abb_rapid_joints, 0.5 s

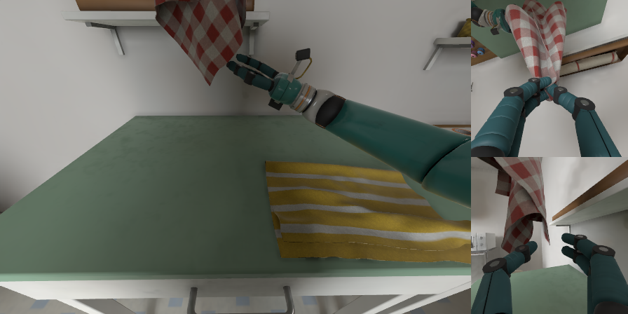R joints 49 15 -14 52 140 -62 -14, 605 -6 1022, 26 89 37, 96 -28 0, 38, tips 0 -28 146, 12 27 147, -12 27 147. L joints 125 48 -67 80 86 -92 -50, 545 59 1348, 65 -7 -76, 31 94 17, 0, tips 0 4 146, 12 -5 147, -12 -5 147. Torso joints 487. Base. Head 0 36. Camera 196 0 1061, 81 0 -58, 0 -100 0
T_ROB_R: MoveAbsJ [48.6,14.9,-14.1,51.6,139.8,-61.9,-13.8], vmax, fine, tool0;
T_ROB_R: g_MoveTo 37.9;
T_ROB_R: Set_thumb [0.0,-28.1,145.6];
T_ROB_R: Set_index [11.5,26.9,147.1];
T_ROB_R: Set_middle [-11.5,27.0,146.9];
T_ROB_L: MoveAbsJ [125.2,48.1,-66.8,80.5,85.8,-91.6,-50.4], vmax, fine, tool0;
T_ROB_L: g_MoveTo 0.0;
T_ROB_L: Set_thumb [0.0,3.9,146.3];
T_ROB_L: Set_index [11.5,-4.9,147.3];
T_ROB_L: Set_middle [-11.5,-4.7,147.3];
Set_torso [487.3];
Set_base [0.0,0.0,0.0];
Set_head [0.0,35.6];

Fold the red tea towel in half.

T_ROB_R: MoveAbsJ [51.4,12.5,-14.3,50.0,138.6,-59.6,-13.7], vmax, fine, tool0;
T_ROB_R: g_MoveTo 38.0;
T_ROB_R: Set_thumb [0.0,-28.0,145.7];
T_ROB_R: Set_index [11.5,26.8,147.1];
T_ROB_R: Set_middle [-11.5,26.9,147.0];
T_ROB_L: Set_thumb [0.0,-20.4,131.6];
T_ROB_L: Set_index [11.5,15.2,136.5];
T_ROB_L: Set_middle [-11.5,14.5,137.0];
Set_base [-0.1,-0.1,0.0];
